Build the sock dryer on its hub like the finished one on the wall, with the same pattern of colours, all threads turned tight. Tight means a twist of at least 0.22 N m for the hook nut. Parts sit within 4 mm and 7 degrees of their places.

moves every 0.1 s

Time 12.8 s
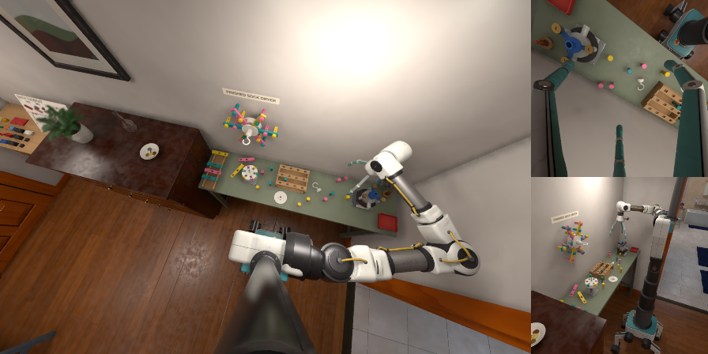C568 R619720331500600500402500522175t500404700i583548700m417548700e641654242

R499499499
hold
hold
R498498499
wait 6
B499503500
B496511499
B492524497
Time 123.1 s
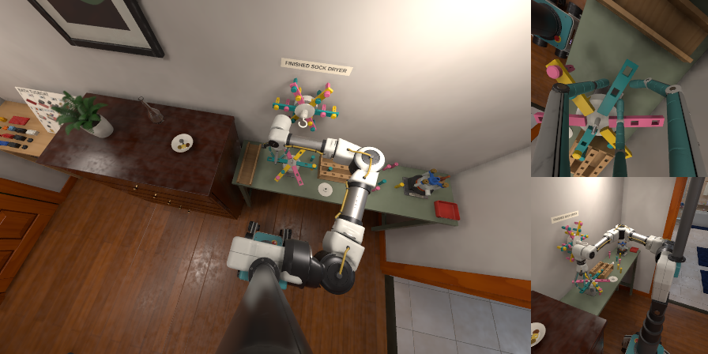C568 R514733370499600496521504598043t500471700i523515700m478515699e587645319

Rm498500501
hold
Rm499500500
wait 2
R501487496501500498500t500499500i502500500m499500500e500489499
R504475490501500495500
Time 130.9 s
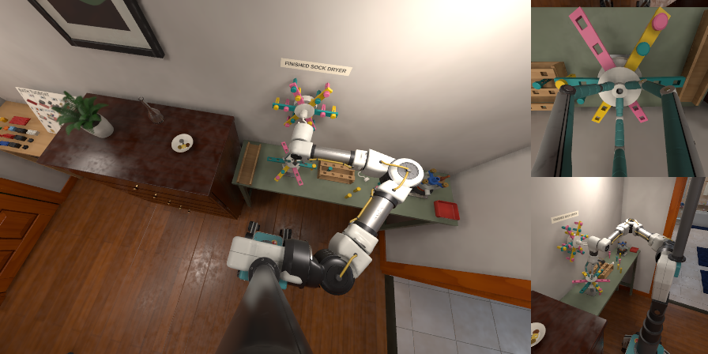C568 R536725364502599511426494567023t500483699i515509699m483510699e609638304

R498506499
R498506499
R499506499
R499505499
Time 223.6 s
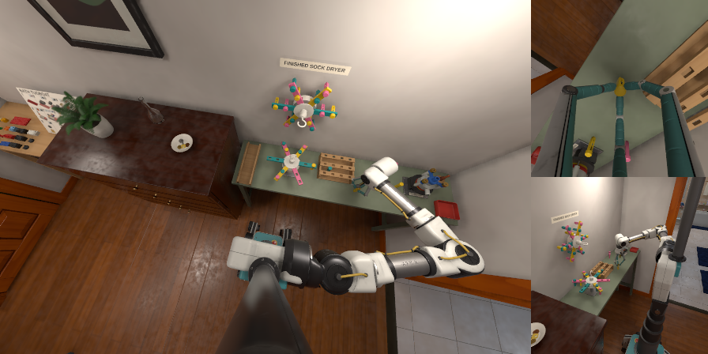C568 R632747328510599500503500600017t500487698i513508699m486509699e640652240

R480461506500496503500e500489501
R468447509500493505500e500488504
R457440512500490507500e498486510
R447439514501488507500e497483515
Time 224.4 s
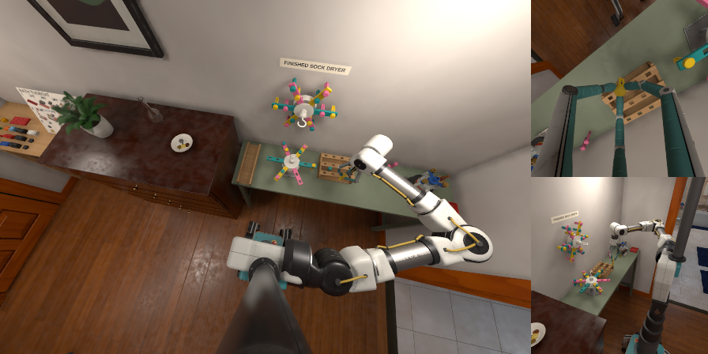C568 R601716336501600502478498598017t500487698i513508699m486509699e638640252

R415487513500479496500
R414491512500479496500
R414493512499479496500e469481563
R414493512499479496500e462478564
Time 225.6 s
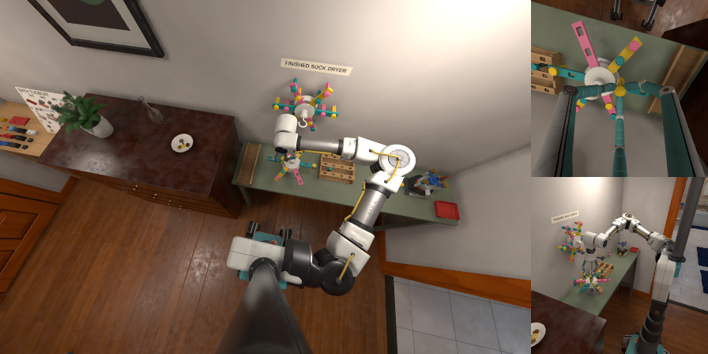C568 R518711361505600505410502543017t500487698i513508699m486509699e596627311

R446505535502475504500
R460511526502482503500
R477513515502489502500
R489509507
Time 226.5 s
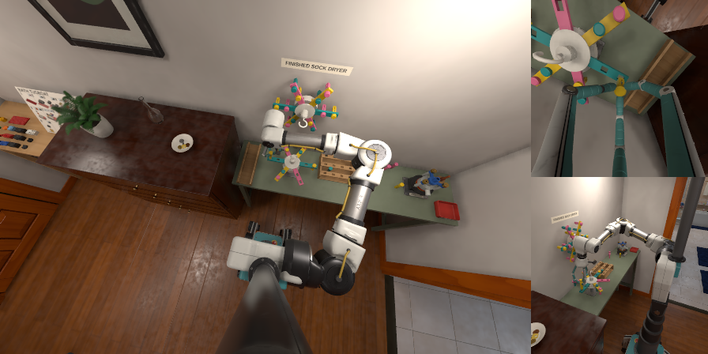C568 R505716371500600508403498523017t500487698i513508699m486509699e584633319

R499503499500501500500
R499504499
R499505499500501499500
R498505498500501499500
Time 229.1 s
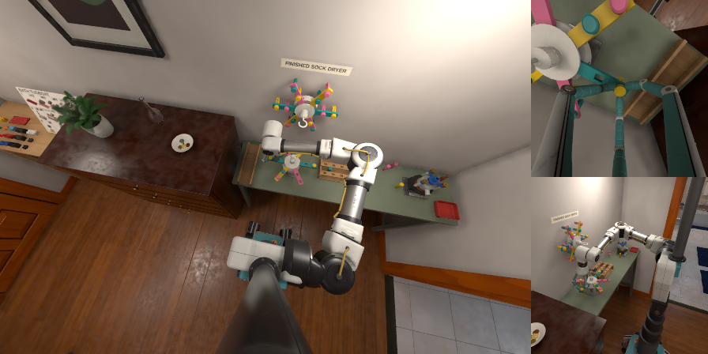C568 R505731371500600509402498522022t500485698i516509698m484510699e583641321

Rt500495500i502501500
R499497499t500495501m499500500
R500488499t500495501
R498481500
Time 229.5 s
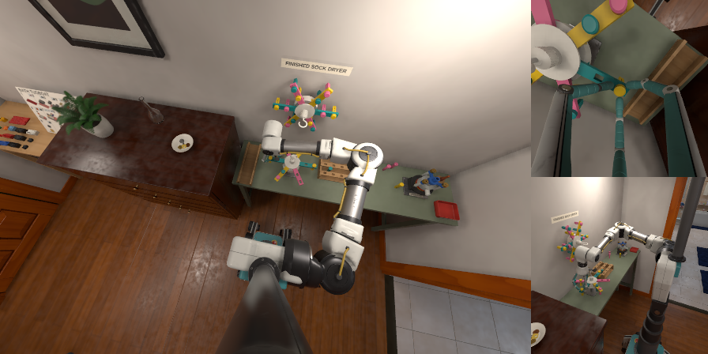C568 R505730371500600509402498522029t500480699i517510698m482511698e584640320

R492482501
R485489502t500499501i501501501m499501501
R481496503i502501501
R483500503
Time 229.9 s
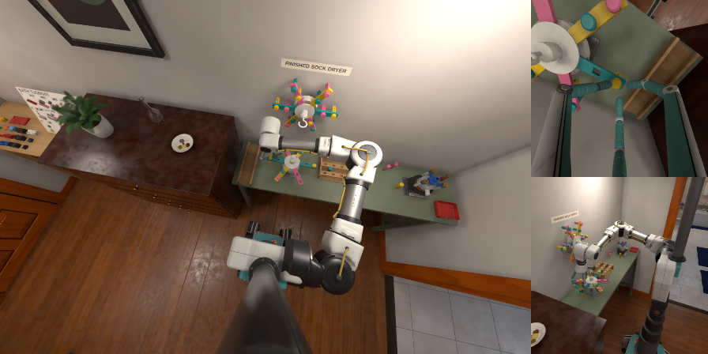C568 R502726372500600509402498522031t500478699i518511699m481511699e581639321

R489503501
R494505500
R498507499e498501501
R499508499m499500500e501503500
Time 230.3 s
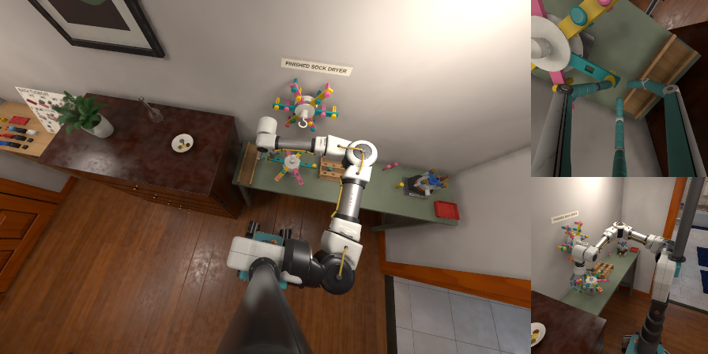C568 R499727372500600508402498522032t500478700i519511699m481511699e578639322

R499508499e501503500
R499508499t500499500
hold
Rt500498501
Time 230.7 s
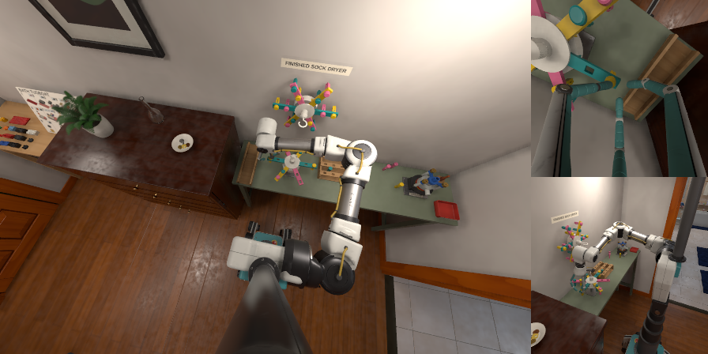C568 R499728373501600509402499522032t500479698i519511699m480511700e578639323

hold
Rt500497502
hold
Rt500496502i501500500
R498501499t500495502
R499494500t500495503
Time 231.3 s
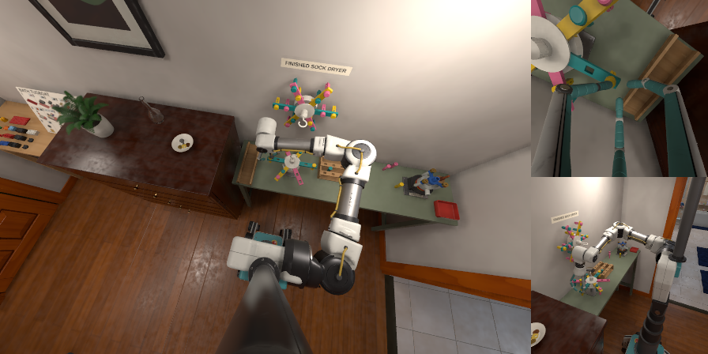C568 R499728373501600509402499522032t500478699i520511699m480511700e577639323

R504482501504498499500t500495503
R511468503510496496500t500496502
R521453505518492491500t500501499
R531444506524489487500t500503498e522459481
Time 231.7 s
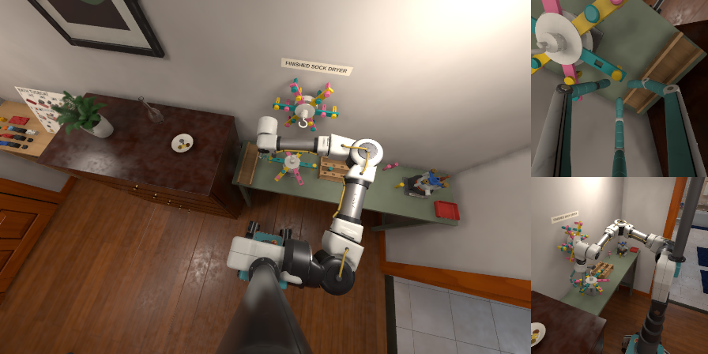C568 R503719374504598518402501518035t500474701i520511699m480511700e581633320

R545447500524491489500e538462472
R557456490518495495500e556473462
R566475475507502505500e574492452
R570493464496508514500
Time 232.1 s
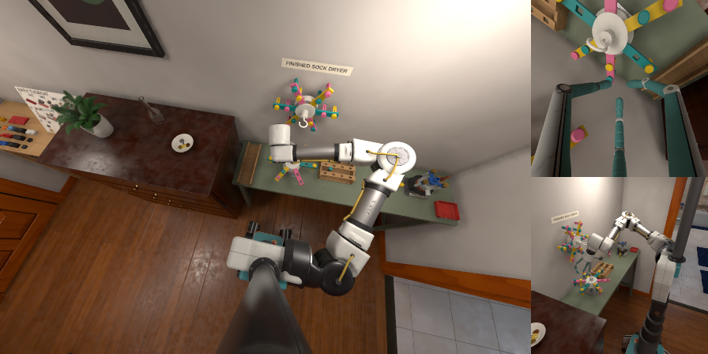C568 R518704374511591539401507511034t500476699i520511699m480511700e598623309

R571508460488514519500
R571516462484517519500
R571523471484520515500e555526444
R571527480485523510500e541521452
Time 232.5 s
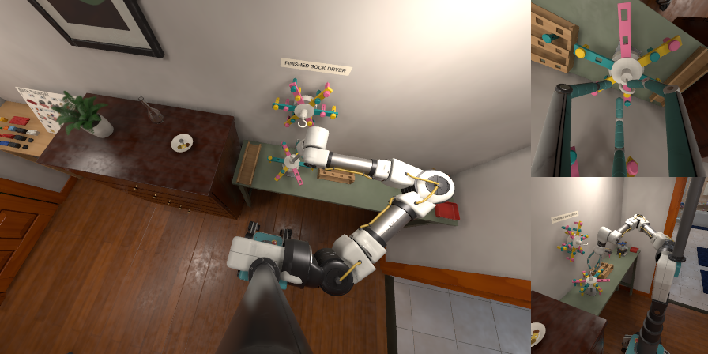C568 R543708360495597526405487530034t500476699i520511699m480511700e621631288

R571531491486525504500
R571534499488527499500
R571536505489527495500
R571537508491527493500e506515494
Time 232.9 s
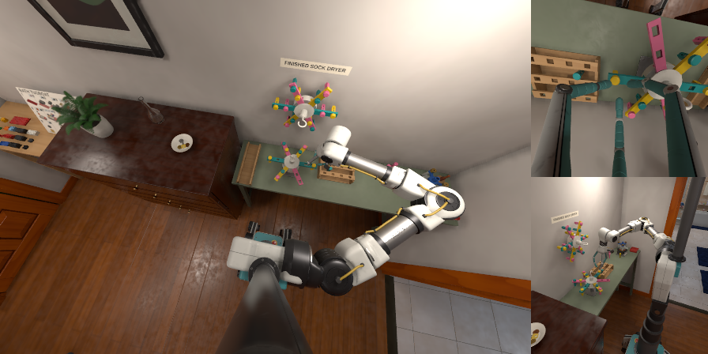C568 R567720358498599512419491558034t500476699i520511699m480511700e628637279

R568535508492526492500e504513497
R563533508494524492500e502509499
R549531506495519493500e500510503
R533528504497513495500
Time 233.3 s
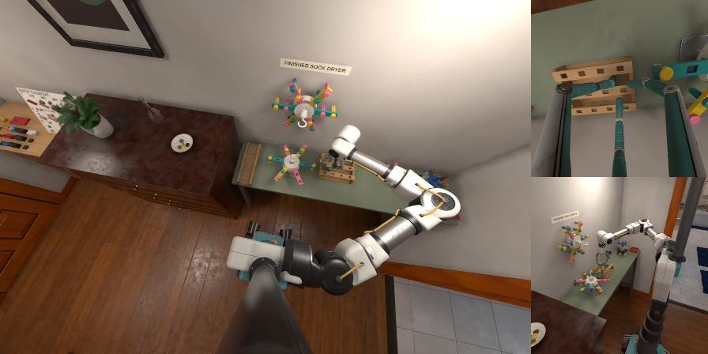C568 R590732359508600503438503579034t500476699i520511699m480511700e628641279

R517520502499507497500
hold
hold
R499499499
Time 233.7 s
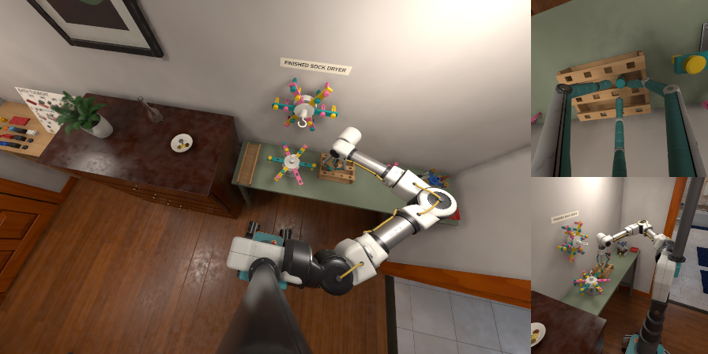C568 R595737360510599501443505582034t500476699i520511699m480511700e628642279

hold
hold
R499507500
R499514500
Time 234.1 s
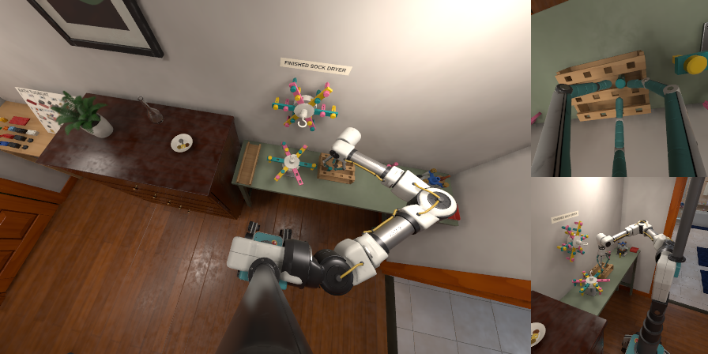C568 R595738360510599501443505582034t500476699i520511699m480511700e628643279

R499519500
R499518499t500503500i498499500m503499500
R499514499500500500500t500505500i496498500m504498500
R499510499t500505500m504498500
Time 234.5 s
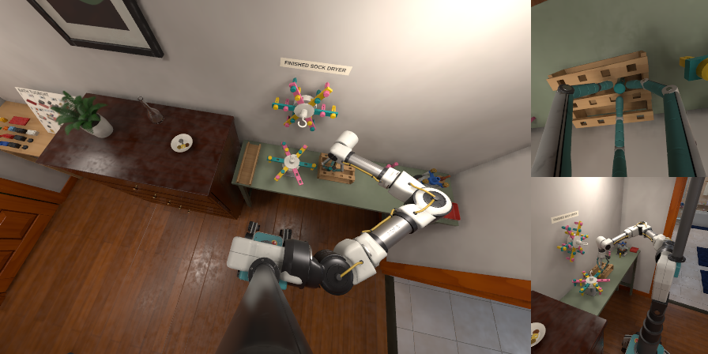C568 R595744360510599501443505582027t500480699i517510699m483510700e628646280

R498506499t500505500i496498500m504497500
Rt500505500i496498500m504497500
Rt500505500i496498500m504498500
Rt500500499i501500500m505498500
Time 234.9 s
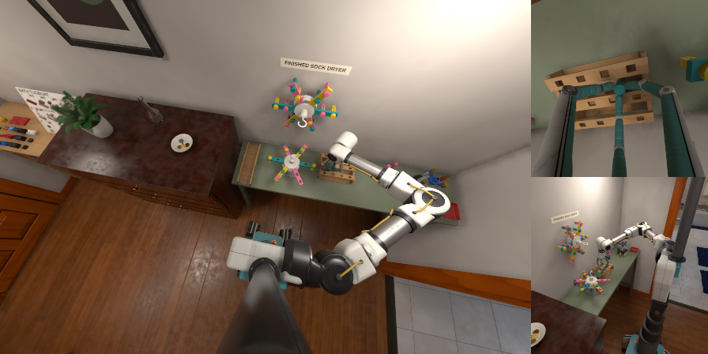C568 R595745360510599501443505582021t500484700i515509700m484508700e628646281

Rt500499500i501500500
hold
Rm506498500
hold
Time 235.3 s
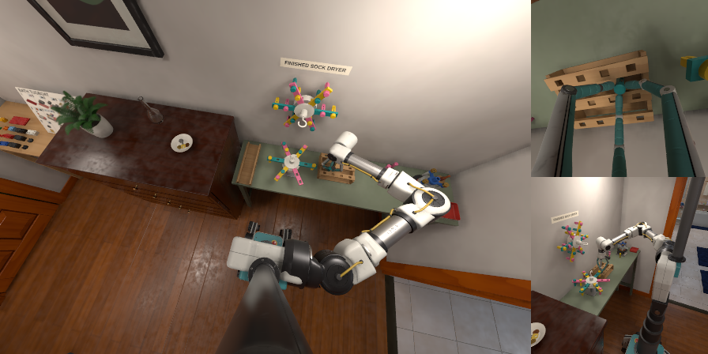C568 R595745360510599502443505582022t500483700i516509700m485508700e628646281

Rm506497500
R499502498m507497499
hold
Rm508497499
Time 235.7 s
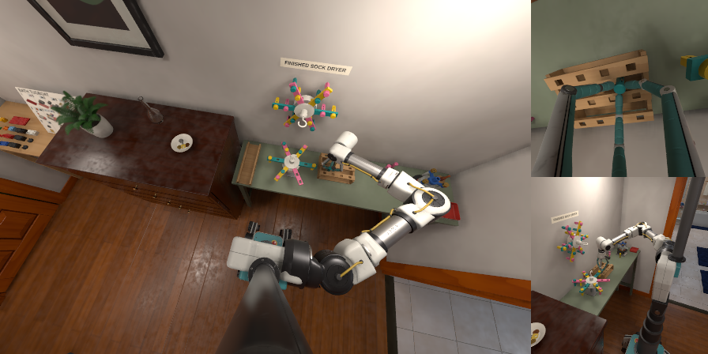C568 R595745361510599502443505582022t500482700i516509700m486507701e628646281

hold
hold
Rm508496499
hold
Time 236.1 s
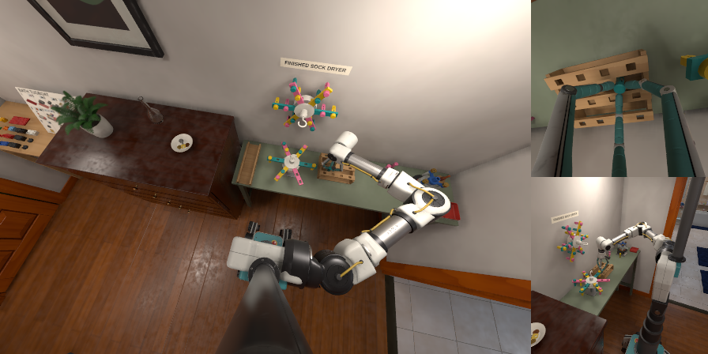C568 R595745361511599502443504582022t500482700i516509700m486507701e628646281

hold
R499499499500500500500m509496498
hold
Rt500504499i497499499m507497497
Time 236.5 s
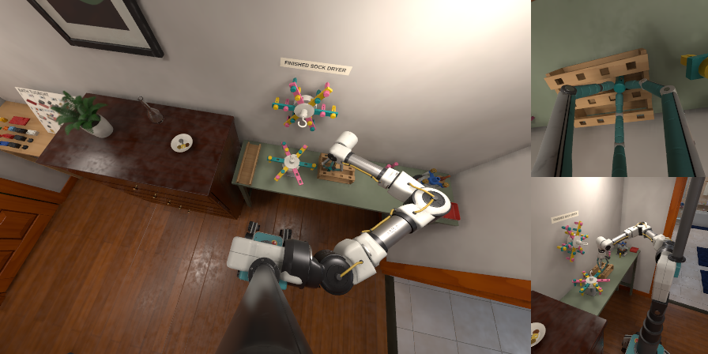C568 R595744361511599502443504582020t500482700i516509700m490506701e628646281

Rt500507498i493496498m507496497
Rm504496498
hold
Rt500505498i495497498m504496498
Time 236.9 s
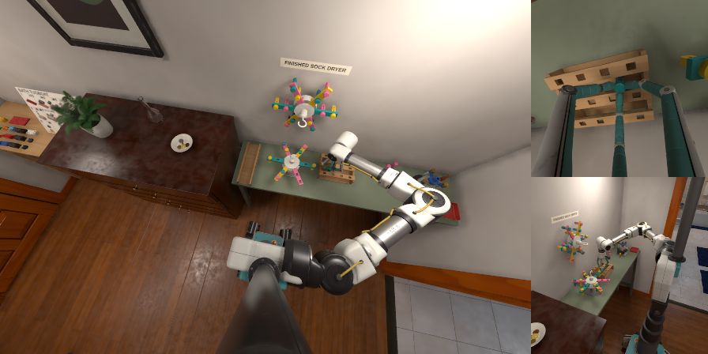C568 R595745360510599502443504582018t500483700i515509700m490506700e628646281

Rt500502499i498499499m502499499
Rt500499500i501500500m500501500
Rt500499500i501500500m499501500
Rt500498500i502501500m498501500
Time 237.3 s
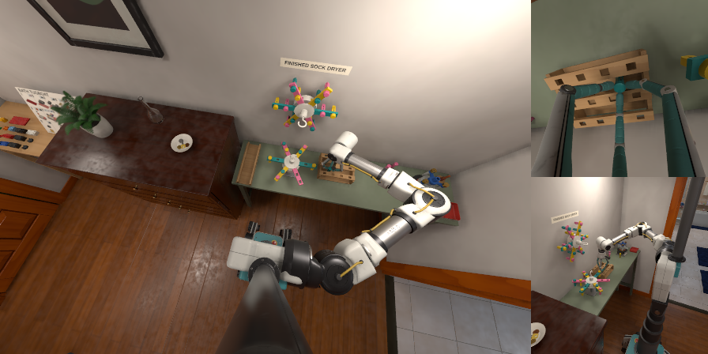C568 R595745360510599502443504582021t500482700i517510700m489507700e628646281

Rt500497500i502501500m497501500
Rt500495500i504502500m495503500
Rt500491500i508505500m488507500
Rt500492500i508505500m488506500
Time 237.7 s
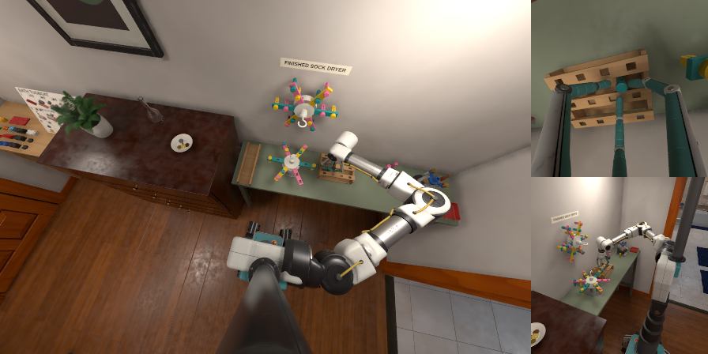C568 R595745360510599502443504582039t500473700i523513700m480512700e628646281

Ri504502500m492504499
Rt500499500
hold
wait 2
R498500498501497501500t500506500i495498500m504498500
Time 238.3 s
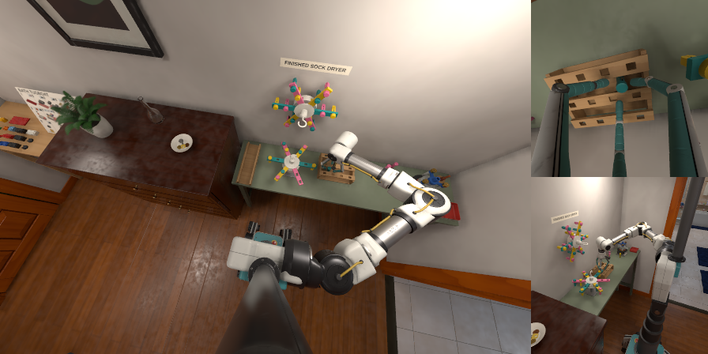C568 R595745360510599502443504582046t500471700i526514700m475514699e628646281

R498501496502494502500
R498500495504490503500i495498500m504498500
R498498495505488503500t500503499i496498499m503498499
R498497496506487503500t500501500i499499500m502499500
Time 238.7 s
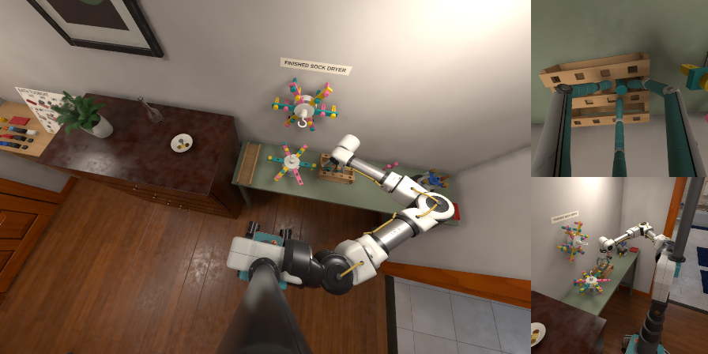C568 R595745360507600506436500577034t500477699i520512700m479512699e630647277

R498497497506487503500
R499498498505490502500t500499500
R499498498504493501500
R498498499502496501500
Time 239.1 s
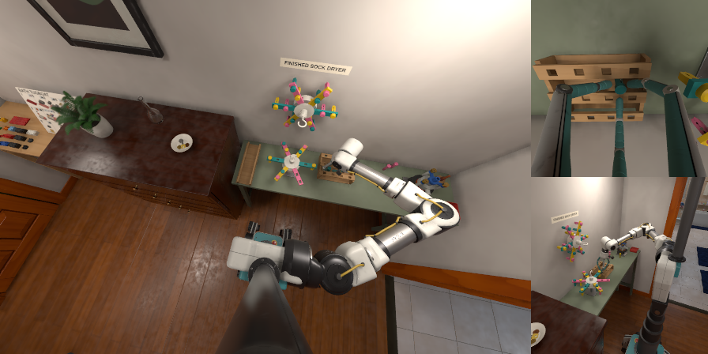C568 R594745360503599513426493567033t500477699i520512700m480512699e633648272

hold
hold
hold
R499500497t500502500i498499500m502499500
R500500496t500503499i494497498m505497499
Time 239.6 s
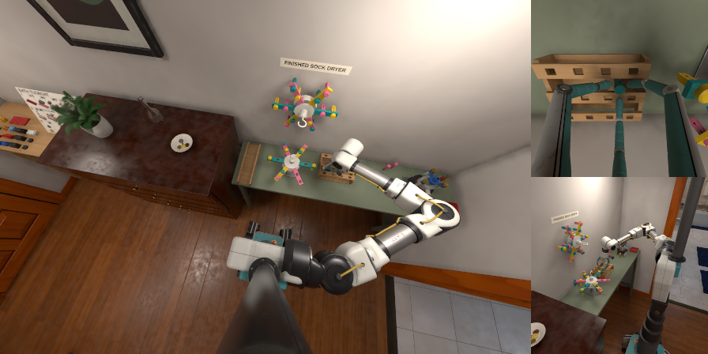C568 R594744360503599514426493566032t500477699i519511700m481511699e633648271

R500500495t500501500i498499500m501499500
Rt500504500i496498500m503498500
R500499497t500503501m503498501
R501499498t500504500i496498500
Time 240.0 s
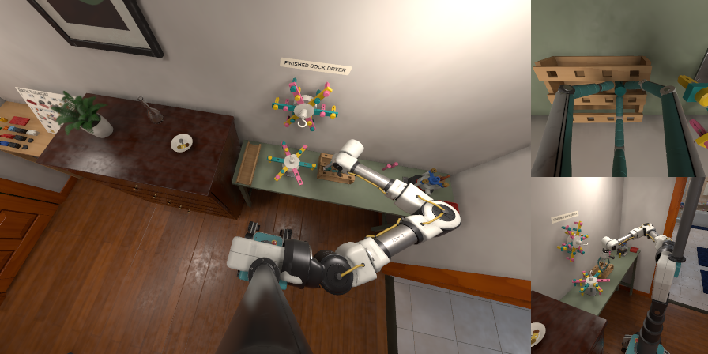C568 R594745359503599514426493566023t500482699i515509699m484509699e633649270

Rt500504500i496498500m499501500
Rt500505500i501500500
Rt500504500i501500500
Rt500504500
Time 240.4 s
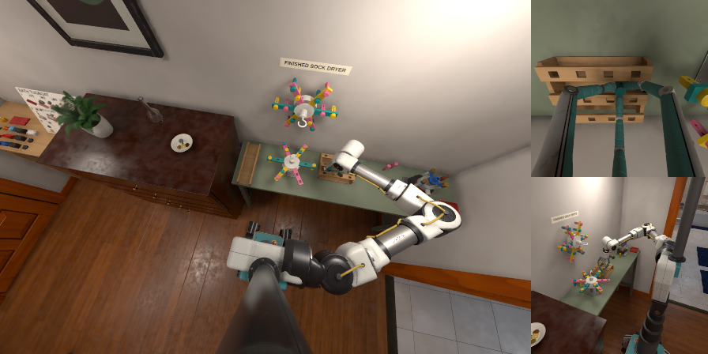C568 R595745358503599514426493566020t500487699i514508700m483510699e634649270

Rt500505498i491495497m508495497
Rt500505498i490494497m510494497
Rt500505498i490495497m510494497
Rt500506498i490495497m511494497
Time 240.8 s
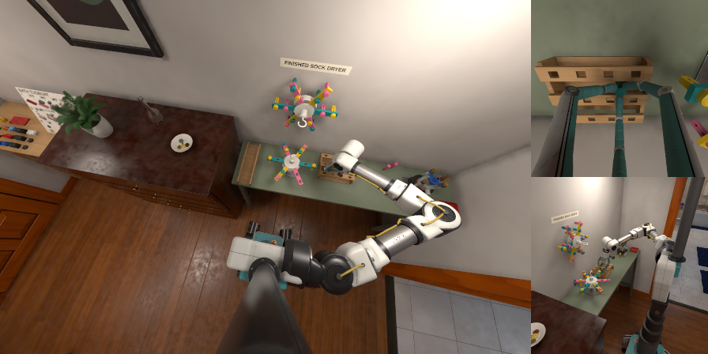C568 R595745358503599514426493566016t500489699i512506699m484509699e634649270

Rt500507497i489495496m512493496
Rt500508497i487494496m514493496
Rt500504499i494497498m506497498
R499499499498500500500t500493502i507503502m491505503
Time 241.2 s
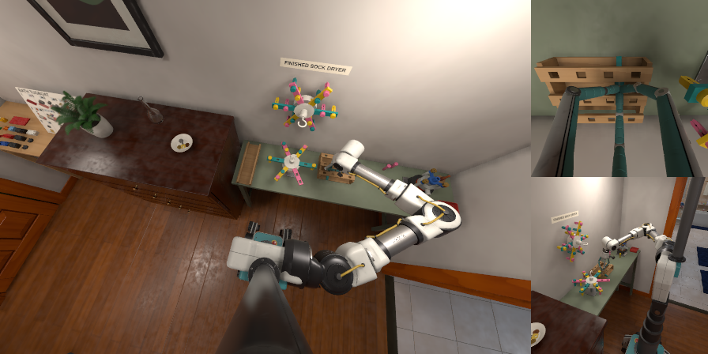C568 R595745358503599514426493566000t500494697i505503697m493504696e634649270

R499498499497500500500t500487502i512506502m486508503
R499498500495500500500t500489502m491505502
R499498500495500501500i505503501m497502501
R500498500494500501500m502499501
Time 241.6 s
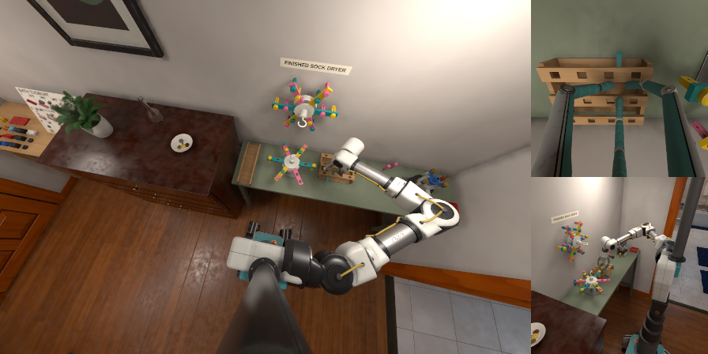C568 R595745358502600509426496567027t500481699i516509699m481511699e632648272

R500498499495500501500t500499500m502499500
R499497499496500501500
R499498499497500500500
R499498499497500500500
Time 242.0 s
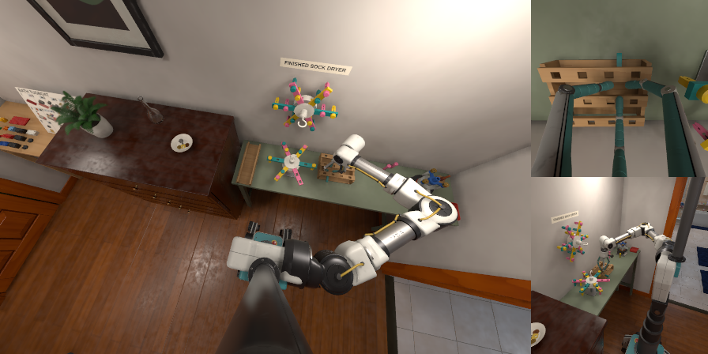C568 R595745358501600504426498567026t500481699i517509699m483510699e631648274

hold
hold
hold
R498490497502493499500t500502500i498499500m502499500
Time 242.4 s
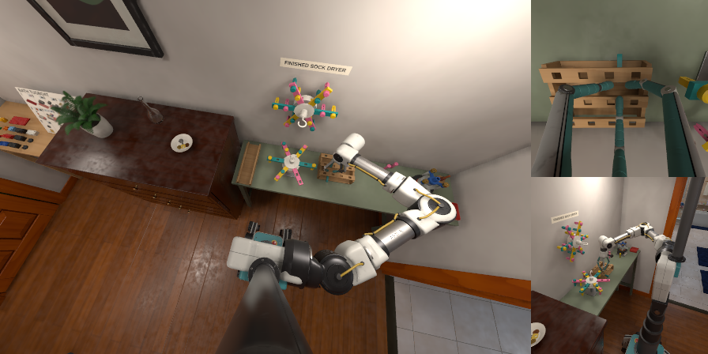C568 R595745357501600502426499567026t500481699i517509699m483510699e631647275

R498484494505486498500t500504499i494497498m506497498e506495487
R497485488509474496500t500501500i499499500m501499500e511494475
R496492481511466495500t500504499i494497499m505497499e514500467
R493499471512460492500t500510497i488493496m512493496
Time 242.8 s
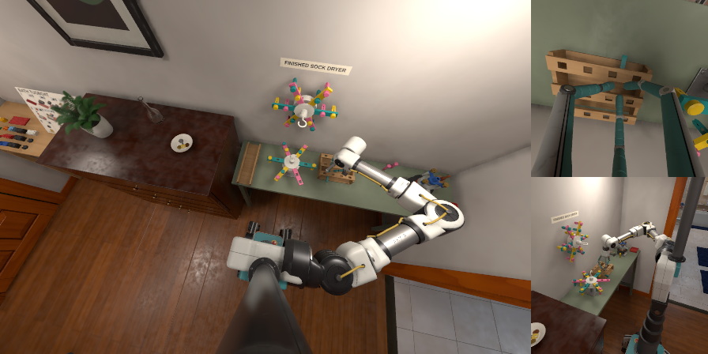C568 R595741355503599510412498547018t500484699i513507699m487508699e634646269

R491503464513458490500t500499501i502501501m498501501
R490507460513458488500t500495502
R490510461513459487500
R491516467511464487500
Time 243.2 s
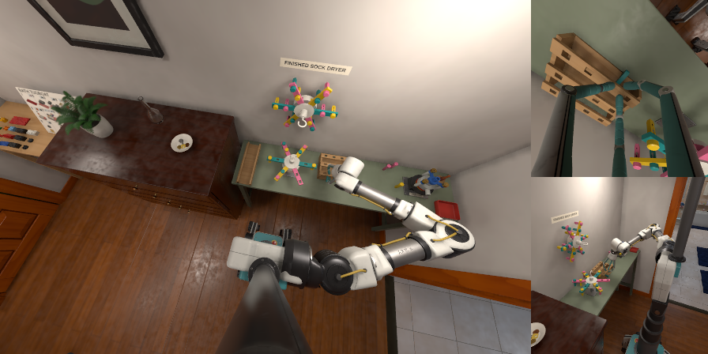C568 R592743345507596527400507500020t500483700i514508699m486508699e639651253

R493521476509470488500
R496523489506480492500
R499522499
R499515504
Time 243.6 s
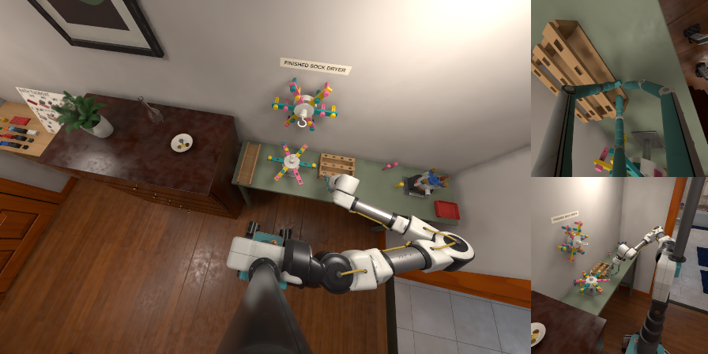C568 R591749340508593537405518475021t500483700i515508700m485509700e640655246

R499508503
hold
R499499499
hold
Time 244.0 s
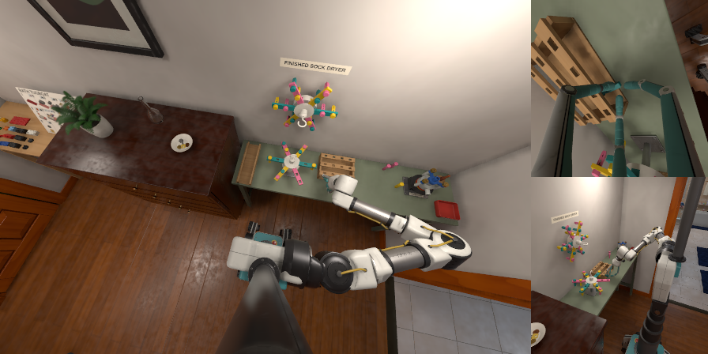C568 R591752341508592537405519474021t500483700i515508700m485509700e640656247

hold
hold
R500503501500500499500
R500507503500499499500
R500509504e499499506
